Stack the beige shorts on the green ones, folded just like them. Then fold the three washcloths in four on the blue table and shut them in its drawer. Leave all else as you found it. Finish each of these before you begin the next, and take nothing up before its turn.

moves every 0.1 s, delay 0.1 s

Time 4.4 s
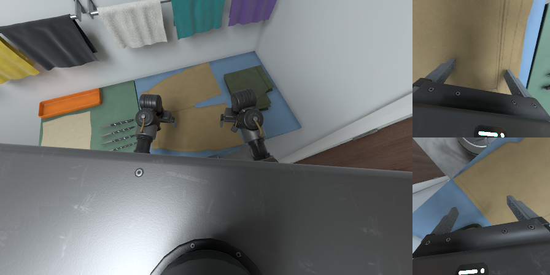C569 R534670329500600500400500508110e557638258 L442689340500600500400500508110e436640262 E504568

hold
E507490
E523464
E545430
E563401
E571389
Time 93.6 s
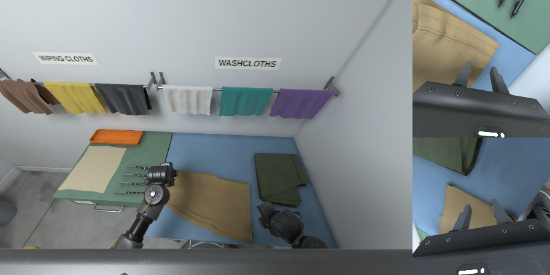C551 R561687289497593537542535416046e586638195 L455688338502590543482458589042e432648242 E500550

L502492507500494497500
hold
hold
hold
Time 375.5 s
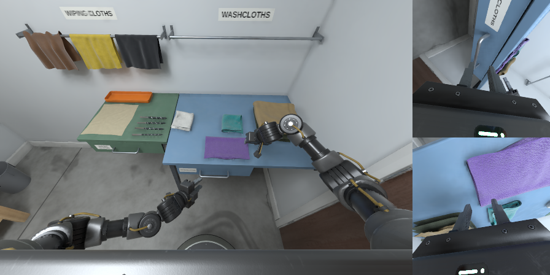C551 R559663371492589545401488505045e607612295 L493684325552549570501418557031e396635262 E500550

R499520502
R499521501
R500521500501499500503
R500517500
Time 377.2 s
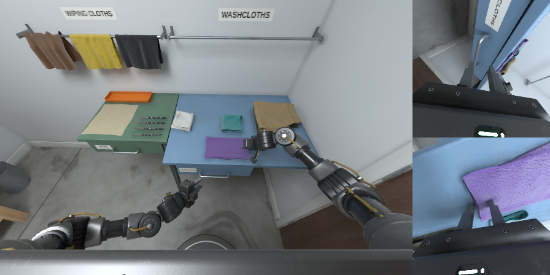C551 R558676372489588546401485505029e606616291 L493684325552549570501418557031e396635263 E500550

R495502500500500504495
R495502500500500505500
R496502501500500506494
R495502501500499507500
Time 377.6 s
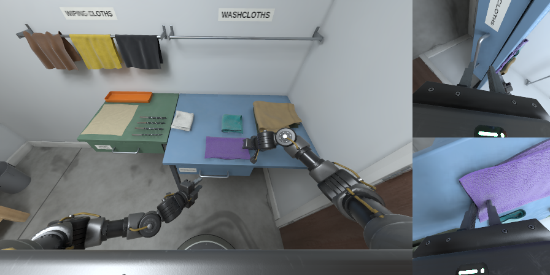C551 R557676372485587546402480505019e606617290 L493684325552549570501418557031e396635263 E500550

R496502501500500508495
R495502501501500511500
R496502501501500513495
R495502501501499510500
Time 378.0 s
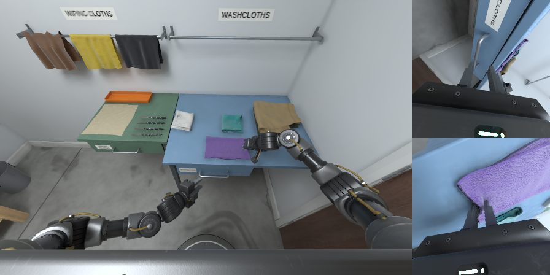C551 R555676373475585547405469505009e607618288 L493684325552549570501418557031e396635263 E500550

R496502501500500506497
R495502501
hold
R496502501
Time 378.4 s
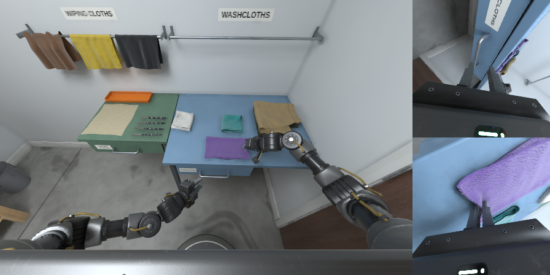C551 R555675372469583547407463505007e609619286 L493684325552549570501418557031e395635263 E500550

R497501501
hold
hold
R498501501
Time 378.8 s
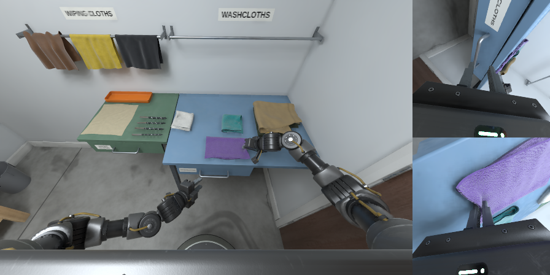C551 R554675372469583547407463505006e608619286 L493684325552549570501418557031e396635263 E500550

hold
hold
R498494501501500499500
R495486501501500498500
R491476501503501496500
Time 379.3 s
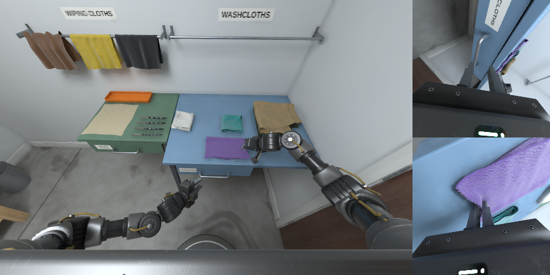C551 R553674372470583547407463505006e608619286 L493684325552549570501418557031e395635262 E500550

R486469501503501494500e496492512
R480468501504501493500
R475470502504501493500
R471477501504501492500
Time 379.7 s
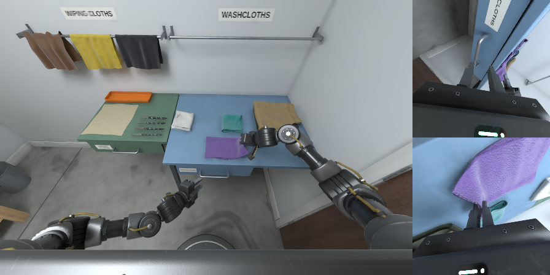C551 R548664373477582551405470504006e607617290 L493684325552549570501418557031e396635262 E500550

R467482502503501492500
R465487502503501492500
R463492502502501492500
R463496501502501491500
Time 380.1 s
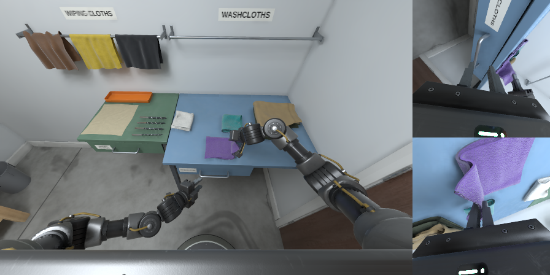C551 R536657373485582555402480505006e597616296 L493684325552549570501418557031e396635262 E500550

R462500501501500491500
R464507501500500491500e461495516
R466513501499500490500
R468517502498500490500
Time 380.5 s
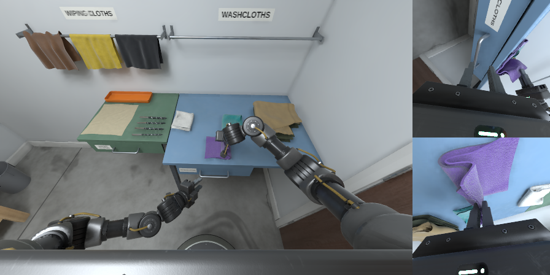C551 R522658374495583556401491505006e582615302 L493684325552549570501418557031e396635262 E500550

R468520501497500489500
R469522501496500489500
R471523500495500489500
R478520500496500491500
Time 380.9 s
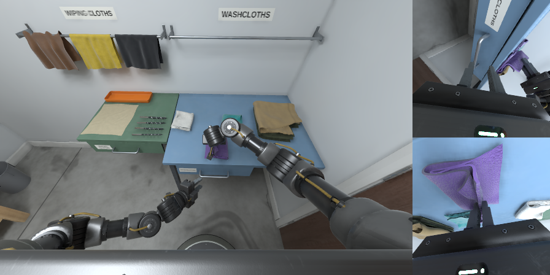C551 R510666375507585552400505505006e567613307 L493684325552549570501418557031e396635262 E500550

R485516500497500493500
R493509500499500496500
hold
hold
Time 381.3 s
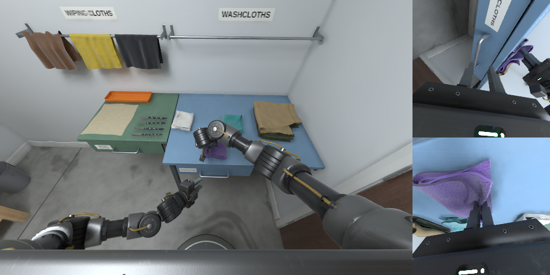C551 R505671375514586549401514505006e555609309 L493684325552549570501418557031e396635262 E500550

hold
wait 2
R498500500500500501505
R497500500500500502515
R495500500500500503500
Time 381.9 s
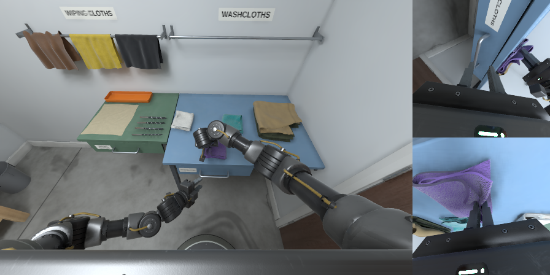C551 R504671375514586549401514505006e555609309 L493684325552549570501418557031e396635262 E500550

R493500500500500505518
R489498500500500508500
R487495499501500511508
R490487498501500512500e513503499
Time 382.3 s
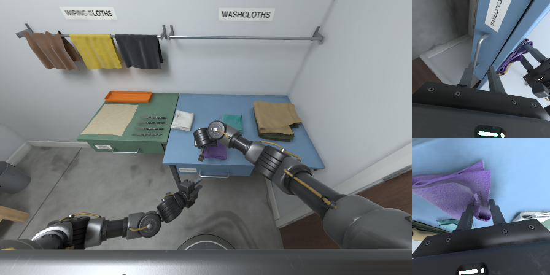C551 R502671375509587549400507505035e556610309 L493684325552549570501418557031e396635262 E500550

R497480496501500512500e517504498
R504473496500500510500
R511473496500500507504
R519477497499500505500
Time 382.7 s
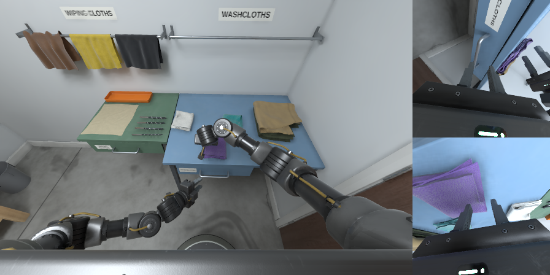C551 R500664374496586550400492505043e562612308 L493684325552549570501418557031e396635262 E500550

R525484498498500503500
R529490499497500502500
R530492499497500501500
R531495499497500501500
